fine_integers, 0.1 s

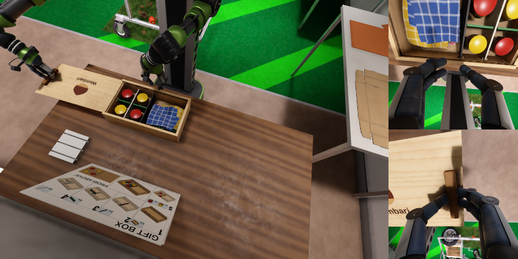R 560 -411 100, 0 7 -100, 5 -100 -7, 11, tips 0 -16 145, 12 13 145, -12 13 146. L 452 108 164, 0 0 -100, 5 -100 0, 23, tips 0 21 145, 12 -20 147, -12 -20 147. Base. Camera 896 403 813, -41 -8 -91, -33 94 7
56045,-41094,10032,-30668,-822,42,1149,0,-1556,14452,1151,1293,14532,-1152,1313,14567,45225,10797,16433,-31393,-758,-4,2344,0,2061,14520,1151,-2018,14663,-1151,-1969,14657,0,0,0

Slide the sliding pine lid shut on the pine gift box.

56136,-41257,10113,-30660,-820,54,39,0,1517,12654,1151,-998,13428,-1152,-1099,13463,45220,10796,16437,-31400,-758,-5,2351,0,2089,14546,1152,-2029,14658,-1152,-1980,14652,-7,-14,-3
